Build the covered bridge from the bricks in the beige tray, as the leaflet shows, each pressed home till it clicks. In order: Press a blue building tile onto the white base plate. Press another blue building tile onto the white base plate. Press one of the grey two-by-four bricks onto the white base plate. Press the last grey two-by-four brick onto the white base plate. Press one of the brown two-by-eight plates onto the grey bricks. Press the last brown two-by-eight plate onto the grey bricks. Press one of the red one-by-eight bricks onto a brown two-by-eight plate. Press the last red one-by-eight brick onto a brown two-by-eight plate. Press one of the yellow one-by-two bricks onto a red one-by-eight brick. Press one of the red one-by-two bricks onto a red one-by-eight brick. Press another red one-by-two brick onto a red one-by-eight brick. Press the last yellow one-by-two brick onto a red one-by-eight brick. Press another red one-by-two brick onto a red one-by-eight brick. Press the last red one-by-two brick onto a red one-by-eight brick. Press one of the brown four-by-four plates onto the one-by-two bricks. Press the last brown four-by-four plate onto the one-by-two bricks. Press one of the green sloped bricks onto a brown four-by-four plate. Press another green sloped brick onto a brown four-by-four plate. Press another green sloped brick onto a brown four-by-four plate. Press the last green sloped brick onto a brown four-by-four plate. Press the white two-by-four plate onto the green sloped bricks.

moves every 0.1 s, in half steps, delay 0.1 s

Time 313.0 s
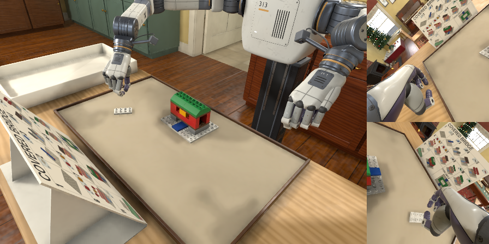C536 R456607434499600500473500404002t518535605i518558606m507544567r490542559l478541553e468550540 L567585363500600500577500564005t518468606i518439608m506456574r490460566l479461560e669547381

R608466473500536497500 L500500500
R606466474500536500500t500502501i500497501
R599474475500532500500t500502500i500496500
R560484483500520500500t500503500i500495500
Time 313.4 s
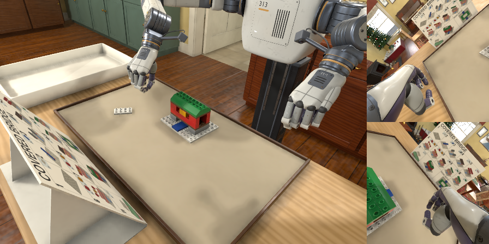C536 R477600429499600500452499412000t517537606i519555608m507544574r490540566l478539560e468546532 L567585364500600500577500564005t518468606i518439608m506456574r490460566l479461560e669546381

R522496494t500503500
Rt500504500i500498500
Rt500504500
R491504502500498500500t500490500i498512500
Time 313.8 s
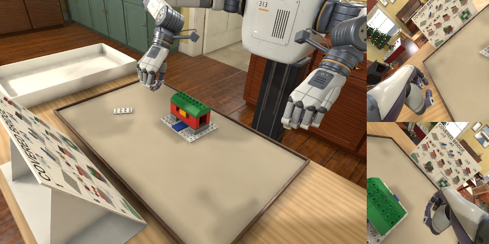C536 R479600429499600500449500414000t517540607i519552608m507544574r490540566l478539560e468546530 L567585364500600500577500564005t518468606i518439608m506456574r490460566l479461560e669546381

R476512506500492500500t500488500i498513499
R451522512500478500500
R428532519501460499500t500496500
R415538525501446499500i500501500
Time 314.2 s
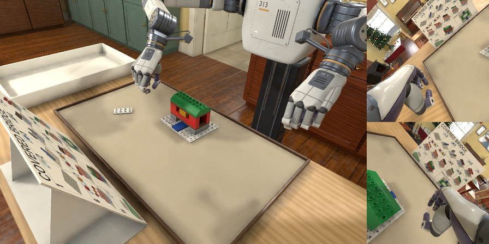C536 R472604431499600501461500408010t517529607i517565608m507544574r490540566l478539560e468548535 L567585363500600500577500564005t518468606i518439608m506456574r490460566l479461560e669546381

R412540525499442499500
R415538523499442499500
R418538520499444501500
R423540519499444501500
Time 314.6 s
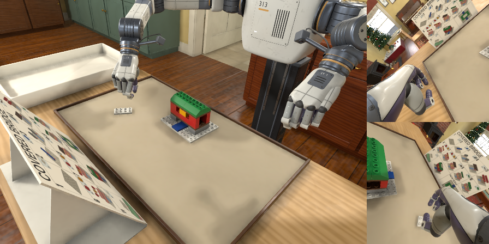C536 R455611435500600501499501400010t517529607i518565608m507544574r490540566l478539560e468553539 L567585364500600500577500564005t518468606i518439608m506456574r490460566l479461560e669546381

R445540514499456499500
R471538507499468499500
R490528504499482501500
R497516500
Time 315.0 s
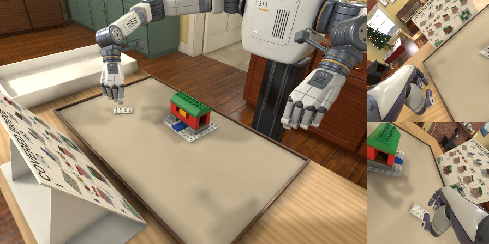C536 R447619437501600500522500403010t517529607i518565608m507544574r490540566l478539560e468560535 L567585363500600500577500564005t518468606i518439608m506456574r490460566l479461560e669546381

hold
R500502500
hold
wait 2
R500514500500504500500
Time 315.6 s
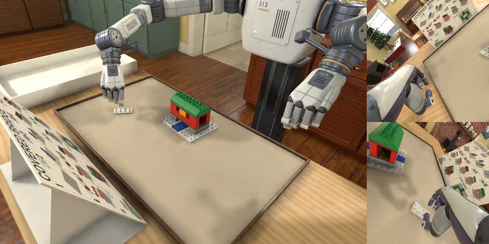C536 R447619437500600500523500403010t517529607i518565608m507544574r490540566l478539560e468560535 L567585364500600500577500564005t518468606i518439608m506456574r490460566l479461560e669546381

R501528499500506500500e501502501
R503538500501506499500
R501532499500506500500
R501526501500506500500
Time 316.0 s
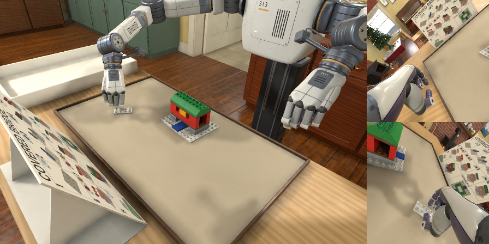C536 R447625437500600500519500402010t517529607i518565608m507544574r490540566l478539560e469562535 L567585363500600500577500564005t518468606i518439608m506456574r490460566l479461560e669546381

R500516500
R500508500
R500504500
hold
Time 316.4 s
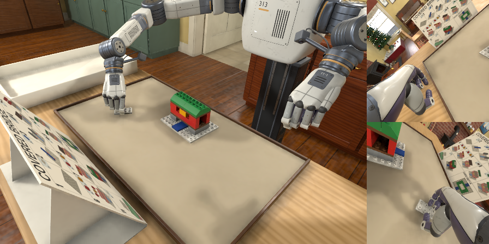C536 R447628437500600500518500402010t517529607i518565608m507544574r490540566l478539560e469563535 L567585363500600500577500564005t518468606i518439608m506456574r490460566l479461560e669546381

hold
Rt500505499i500495500
hold
Rt500505500
Rt500500499i500499499r500500499
Rt501503498i501496498m500500498r500500498l501501498
